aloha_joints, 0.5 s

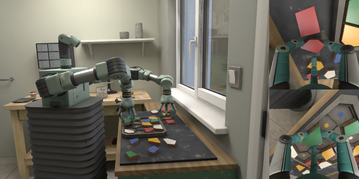R joints 105 0 -111 105 -103 79 -135, 382 72 68, 0 0 -100, 84 55 0, 44, tips 0 -29 147, 26 15 146, -27 15 146. L joints 94 30 -108 64 -108 93 -138, 621 255 50, 0 0 -100, -79 -61 0, 63, tips 0 40 147, 34 -20 147, -34 -20 147. Torso joints 332. Base. Camera 677 -1081 456, -20 97 -16, 98 20 -4
[1.648, 0.526, -1.878, 1.122, -1.878, 1.622, -2.407, 0.44, 0.000, 0.040, 0.147, 0.034, -0.020, 0.147, -0.034, -0.020, 0.147, 1.835, -0.003, -1.930, 1.841, -1.791, 1.375, -2.347, 0.31, 0.000, -0.029, 0.147, 0.026, 0.015, 0.146, -0.027, 0.015, 0.146, 0.332, 0.000, 0.000, 0.000]

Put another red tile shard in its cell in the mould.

[1.648, 0.522, -1.878, 1.121, -1.878, 1.623, -2.403, 0.44, 0.000, 0.040, 0.147, 0.034, -0.020, 0.147, -0.034, -0.020, 0.147, 1.835, 0.003, -1.932, 1.847, -1.793, 1.373, -2.346, 0.21, 0.000, -0.018, 0.143, 0.014, 0.007, 0.142, -0.014, 0.006, 0.141, 0.332, 0.000, 0.000, 0.000]
